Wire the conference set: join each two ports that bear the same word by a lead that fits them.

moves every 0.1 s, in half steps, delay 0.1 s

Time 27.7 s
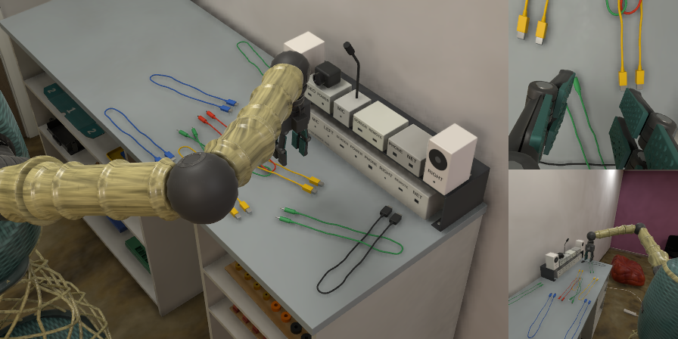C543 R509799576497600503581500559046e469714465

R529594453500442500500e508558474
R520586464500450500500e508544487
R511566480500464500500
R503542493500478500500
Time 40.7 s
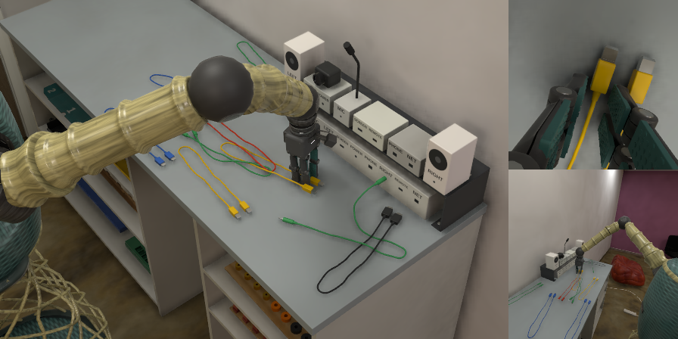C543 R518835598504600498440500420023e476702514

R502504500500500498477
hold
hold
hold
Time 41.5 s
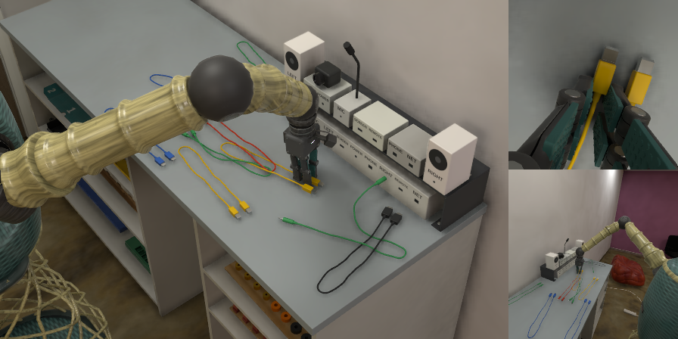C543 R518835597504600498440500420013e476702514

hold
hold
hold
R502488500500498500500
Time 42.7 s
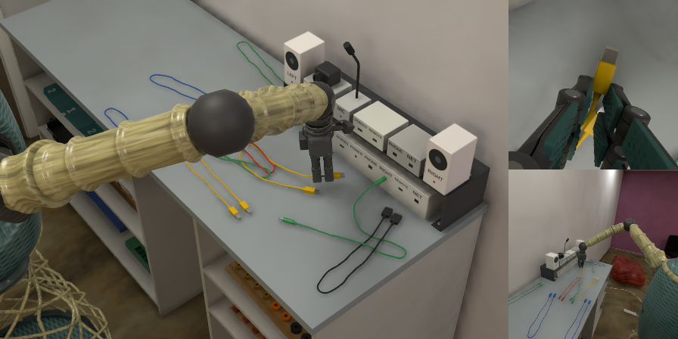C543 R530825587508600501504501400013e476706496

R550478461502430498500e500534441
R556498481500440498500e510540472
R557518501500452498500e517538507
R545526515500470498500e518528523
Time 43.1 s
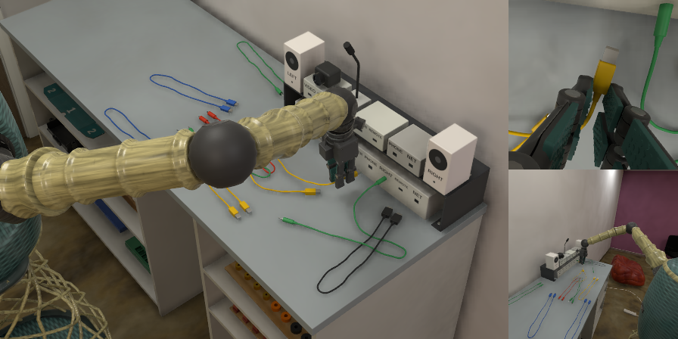C543 R542823580508600506550502413013e477714485

R527520518499486496500e514518524
R512510510e507508515
R503502506502498498500e501502504
R498498502
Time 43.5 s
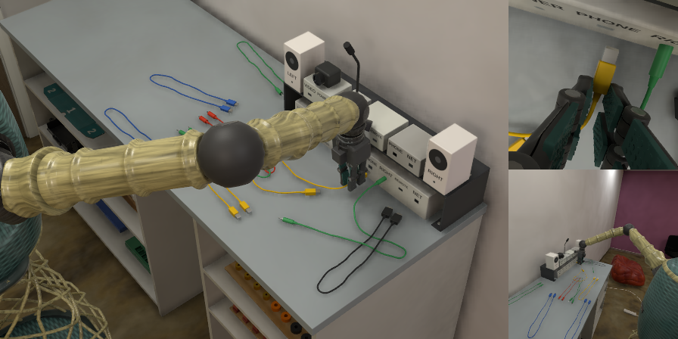C543 R547827583508599507559501419013e480718490

hold
R498498500
hold
R498496500
R498496502
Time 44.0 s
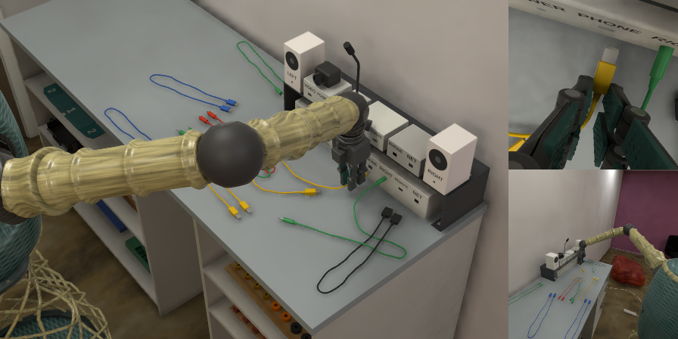C543 R547827583508599507559501419013e480718490

R498496502
hold
R498498500
hold
R498500502
R497500509498500502500
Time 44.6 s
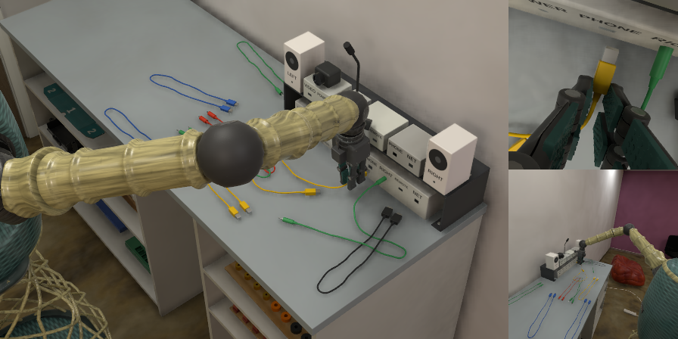C543 R547827583508599507559501419013e480718490

R498500512
R500500512498498500500
R502500510
R503498508
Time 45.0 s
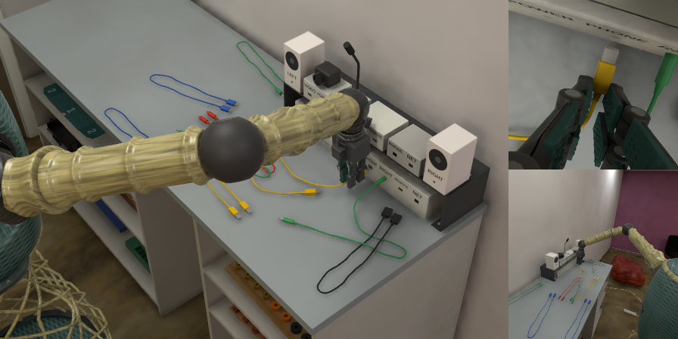C543 R547827585507600506559501420013e480718492

R505498507
R507500507
R507500507
hold
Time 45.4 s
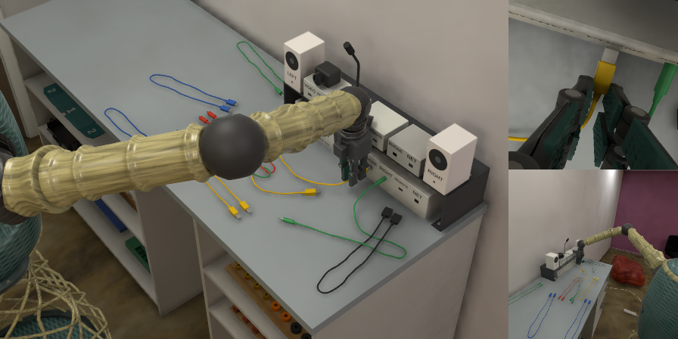C543 R548827586507600506560501420013e481718494

hold
hold
R507498505
R514496512
R517496515
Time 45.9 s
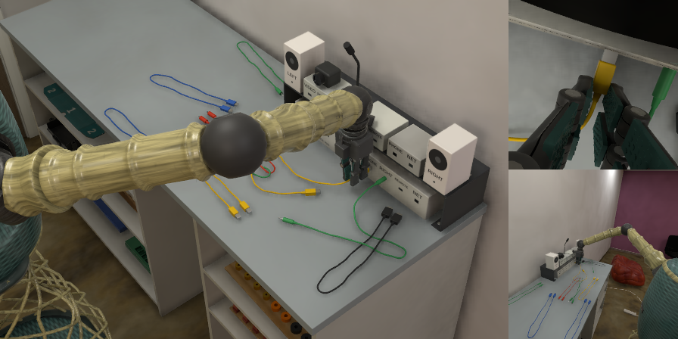C543 R549827587507600506560501420013e481718496

R519498515
R516498514
hold
R507498505
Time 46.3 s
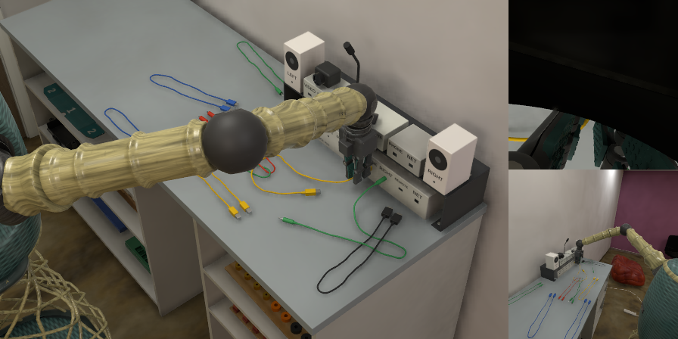C543 R551827588505600505560501420013e482719499

R502498502
R500498502
hold
hold
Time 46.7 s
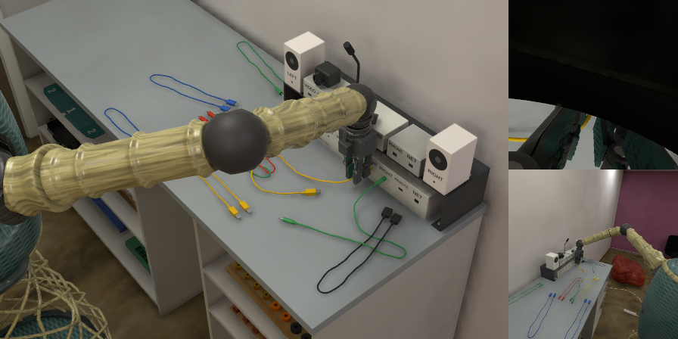C543 R551827588506600505560501420013e482718498

R501498504502500498533
hold
hold
hold
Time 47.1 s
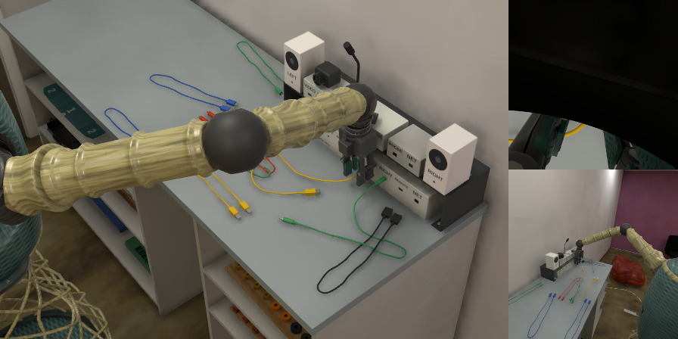C543 R551827589507600506560501420045e482718498

hold
hold
R496492499e500504490
R489478492
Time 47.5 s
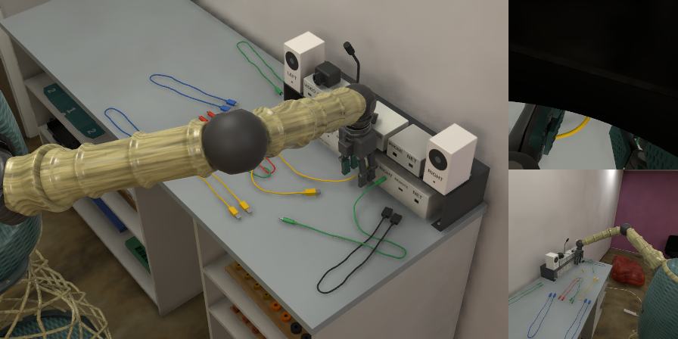C543 R551827588507600506560501420046e481718498

R485464472500498500500
R487454447500496500500
R506460424498488502500
R535478407496480503500e489522433
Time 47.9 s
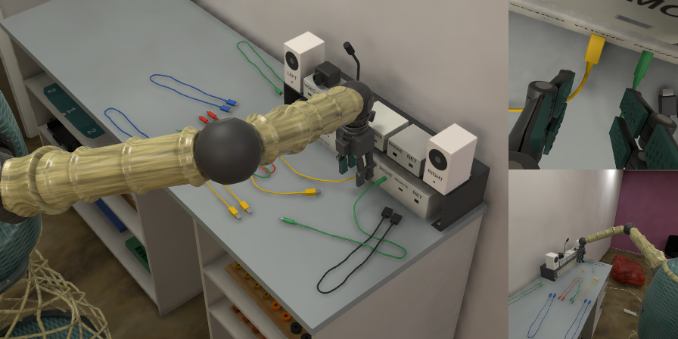C543 R549819580507600506562501421046e479716489

R559496401496474503500
R569506400496472503500
R560516411496474503500
R549532429496478503500e506536485
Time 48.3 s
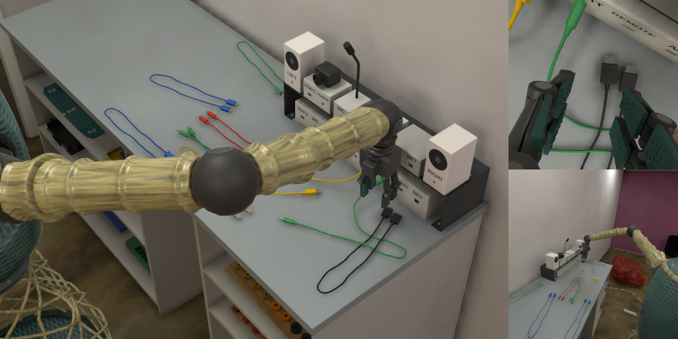C543 R561818559504600506576501435046e477721477

R531542452496484501500e509534494
R515540479496492499500e506522501
R504524497498496498500e505510505
R496510503
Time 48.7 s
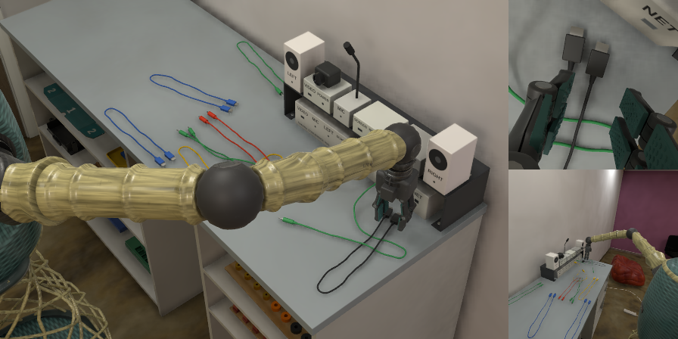C543 R567827550502600504582500443046e478728475

hold
hold
hold
R497514494496500503483
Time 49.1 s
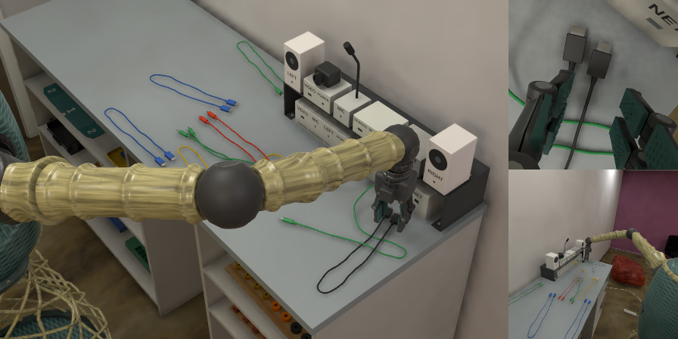C543 R567827550502600504582500443046e479728475

R494530491494500503500
R495534495494498503500
R496528501
R495520507
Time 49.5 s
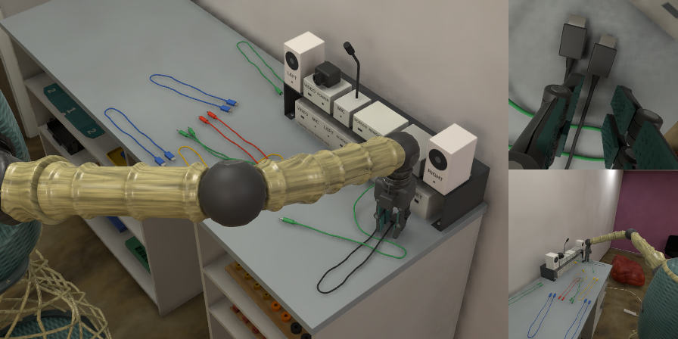C543 R566833549500600500583500444029e480729477

R496512511502500498500
R500504512506500497500
R501502508507500495500
R501502504
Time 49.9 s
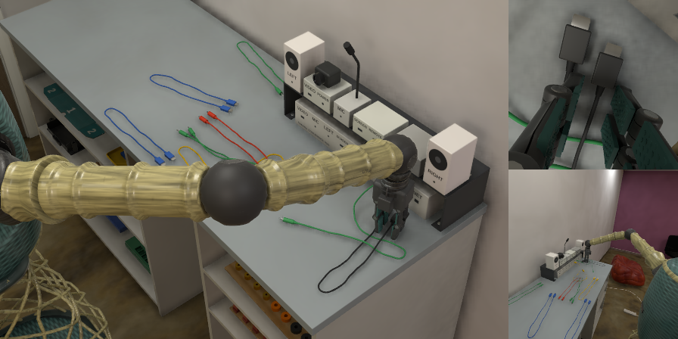C543 R566836551501600503583500444029e480730479

hold
hold
hold
R500502502
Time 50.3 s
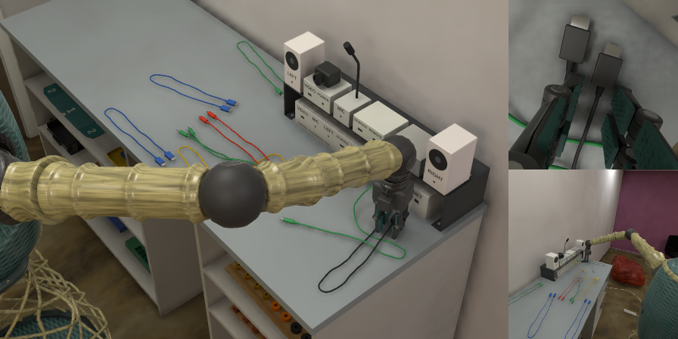C543 R566835551502600504583500444029e480730477

hold
R503502504
R505502503
hold
hold
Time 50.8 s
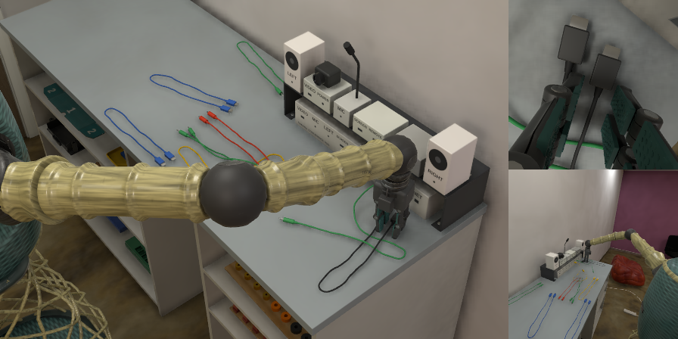C543 R567835551502600504583500444029e480731478

hold
R500502500502500500470
hold
hold
hold
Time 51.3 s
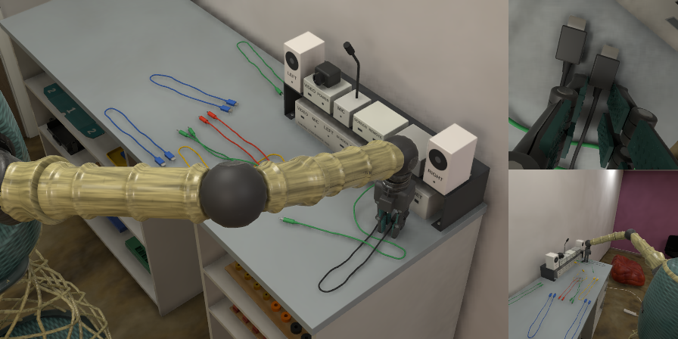C543 R567835551502600504583500444019e480731478

hold
hold
R496484503
R493464507
R484438523500502498500e490478491
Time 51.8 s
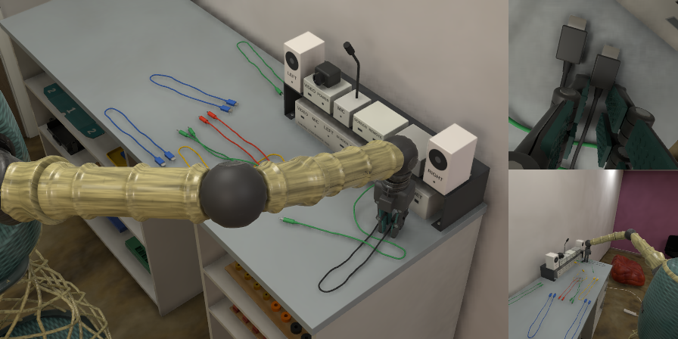C543 R567835551502600504583500444019e480730477

R469422544500506498500
R446432564502512498500
R429452583504516497500e491462510
R417476589504518499500e495468519
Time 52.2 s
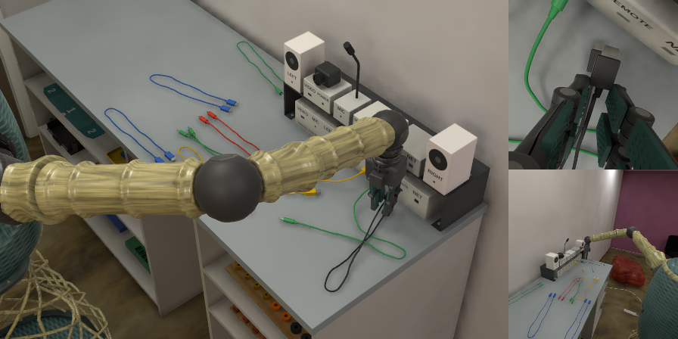C543 R561821560504600505580500440019e477723477

R413492589504518499500e499470529
R413502589504518497500e500470535
R415506587504518497500e501468542
R421510586504518499500e502470550
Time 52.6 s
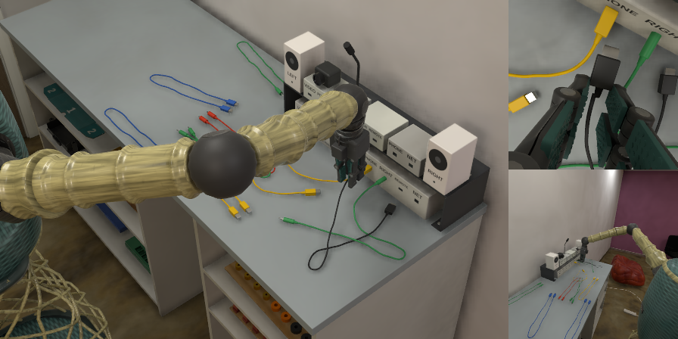C543 R542818579508600506571499430019e477715482

R431512586504518497500e504472560
R457522582504516497500e509486569
R483532572504512499500e514500571
R508532549502508500500e513510555
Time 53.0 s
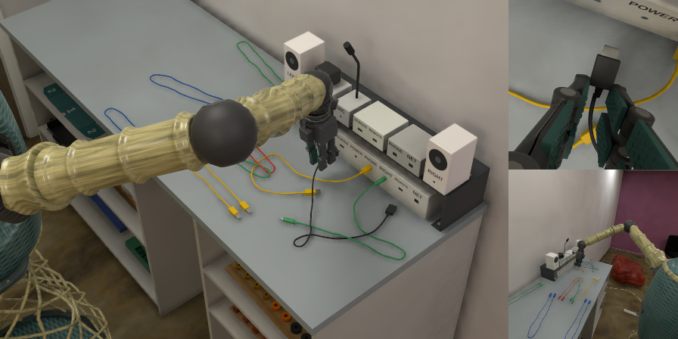C543 R529821598511599507561499421019e478710496

R518526525
R514512510
hold
hold
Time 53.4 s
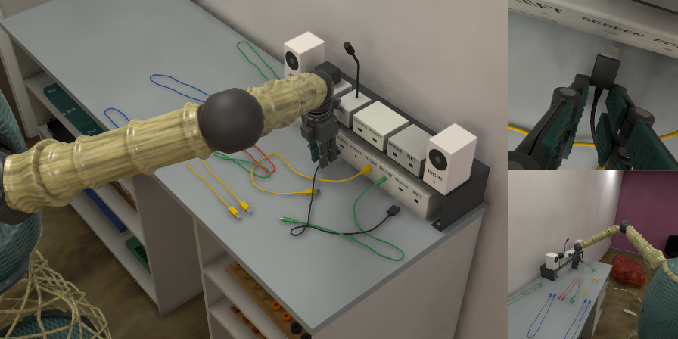C543 R531827605511599507558500419019e480712505

hold
hold
hold
R500500500
R500500498
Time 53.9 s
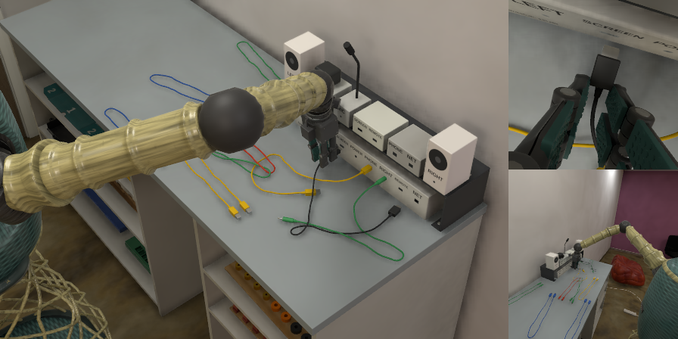C543 R531827605511599508558500419019e480712505

hold
hold
hold
hold
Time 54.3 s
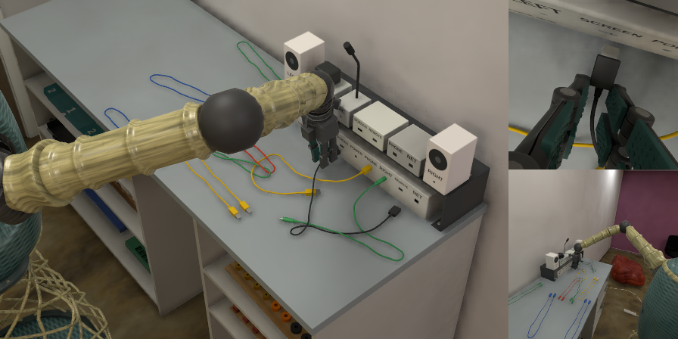C543 R531827605511599508558500419019e480712504

R497500507
R498500511
R500498510
R499498508
R501500506
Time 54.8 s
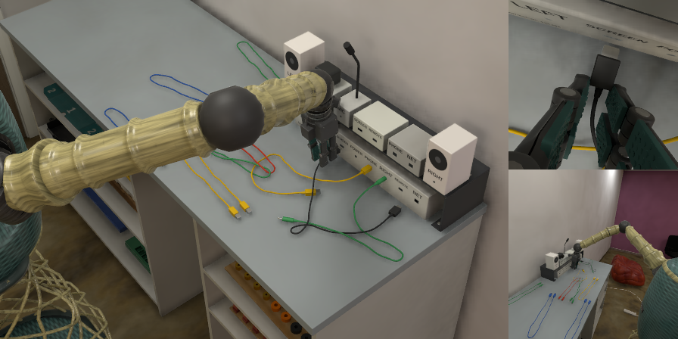C543 R531827606511599507558500419019e480712506

R505500505
R507498507
R507498507
R505498505
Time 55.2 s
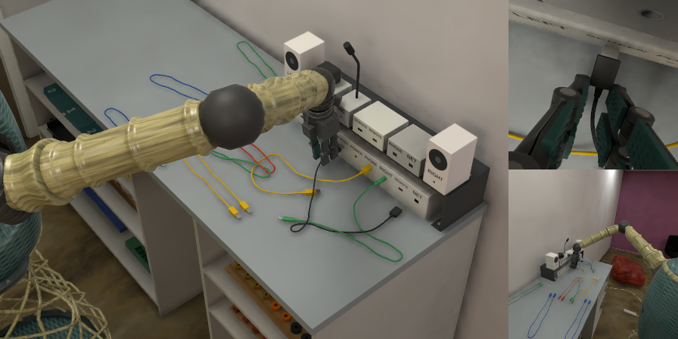C543 R532827607511599507558500419019e481712508

R503498504500500500500
hold
hold
hold
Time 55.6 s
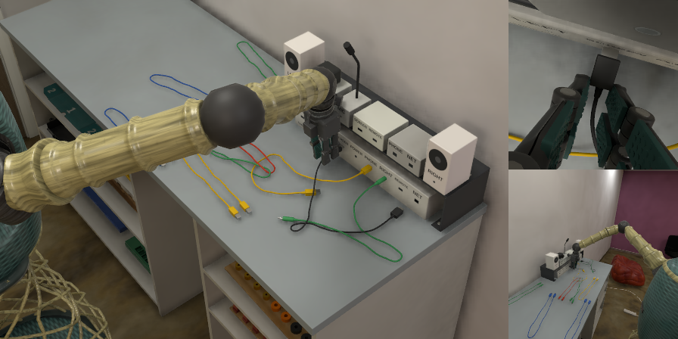C543 R533827608510599507558500419019e481712508

hold
R507500507
R514498512
R519498515
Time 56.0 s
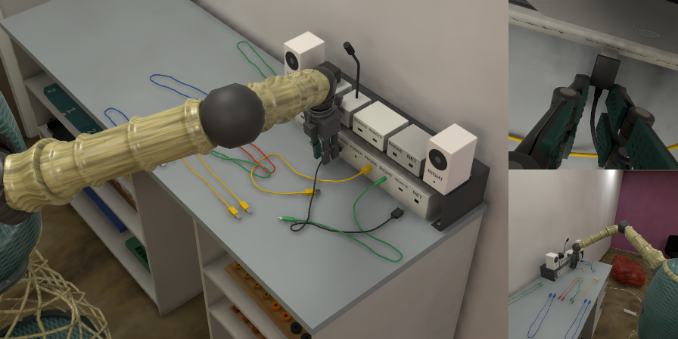C543 R533827608510599507558500419019e481712509

R519500517
R516500514
hold
R509500507
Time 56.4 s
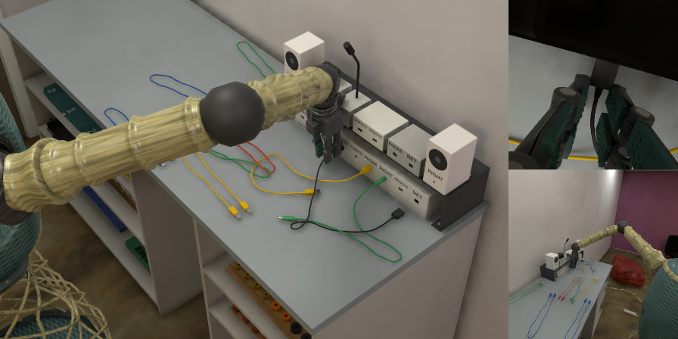C543 R534827609509599506558500419019e481713511

R505500505
R503500504e501502494
R503500506
hold
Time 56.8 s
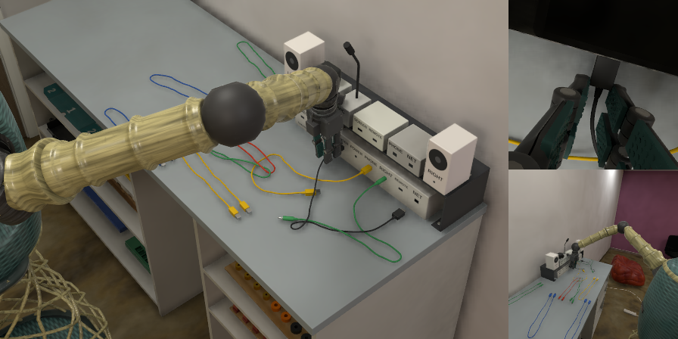C543 R534827609510599506559499419019e481713510

hold
R503500506502502498527
hold
hold
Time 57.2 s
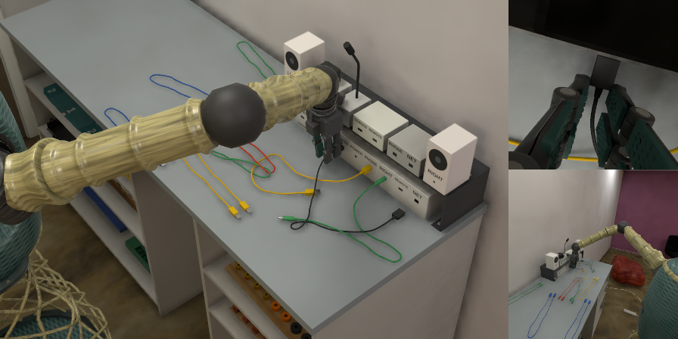C543 R534827609510599507558499419024e481713510

R500500502
hold
hold
R495492497
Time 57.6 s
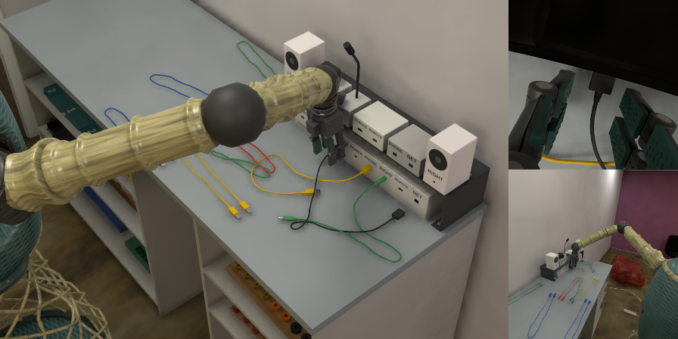C543 R535827609511599507558500419046e481713510

R489480492
R470466493500494500500
R449454496498484500500
R430460516498472502500e489480482
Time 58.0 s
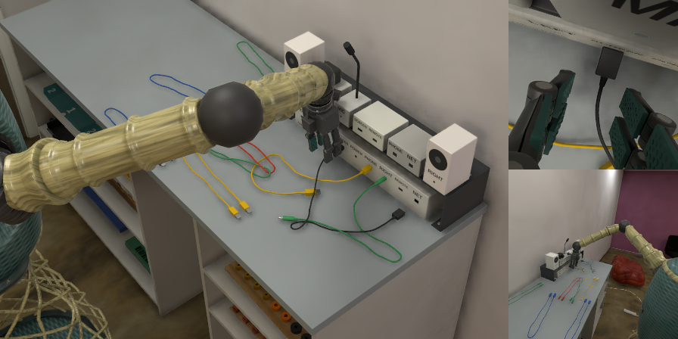C543 R530822608511599508561499421046e480710507

R414476545498456502500e497492505
R409490566496444503500e503498528
R411496573496440503500e505502542
R409500576498438502500e505504552
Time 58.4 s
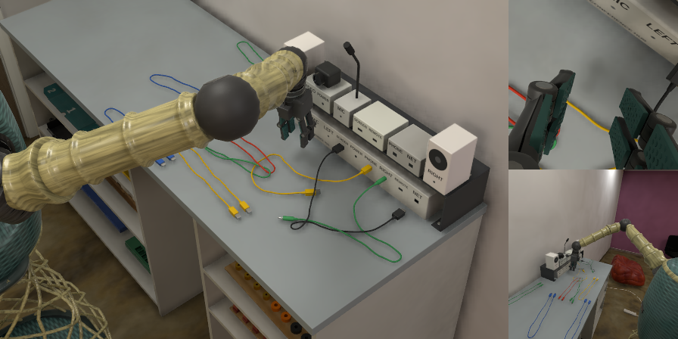C543 R512817618507599509584499446046e479707508

R409500574498438502500e503504556
R411500575498440500500e504504560
R413500575498440500500e503506564
R411500575498440500500e499506569
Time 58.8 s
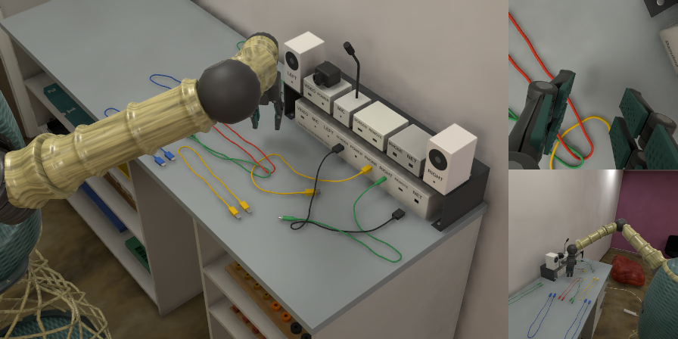C543 R493817635502600509599499489046e479708520

R411500573496440501500e498508571
R413502573496440501500e496510576
R413506573498438500500e495514578
R422518566498440500500e494520574
